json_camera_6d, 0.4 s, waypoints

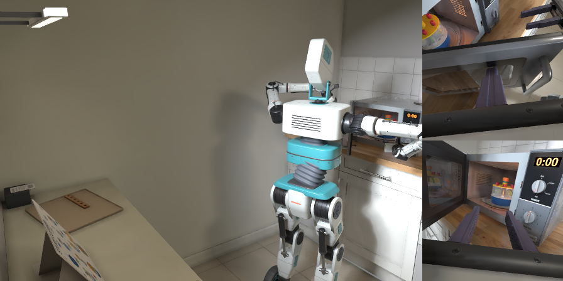R 1062 1 2061, 24 -27 93, 97 4 -24, 55. L 873 -154 2249, 67 74 -2, -32 27 -91, 0. Base. Camera 778, -3 -96 -27
{"right": {"position": [1.062, 0.001, 2.061], "rotation": [-0.028, -0.961, -0.274, 0.970, 0.040, -0.239], "gripper": 0.055}, "left": {"position": [0.873, -0.154, 2.249], "rotation": [0.667, -0.615, -0.421, -0.325, 0.268, -0.907], "gripper": 0.000}, "base": [0.000, 0.000, 0.000]}

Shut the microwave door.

{"right": {"position": [1.062, 0.001, 2.062], "rotation": [-0.029, -0.961, -0.274, 0.970, 0.039, -0.240], "gripper": 0.055}, "left": {"position": [1.020, -0.137, 2.215], "rotation": [0.478, -0.828, -0.293, -0.102, 0.279, -0.955], "gripper": 0.000}, "base": [0.000, 0.000, 0.000]}
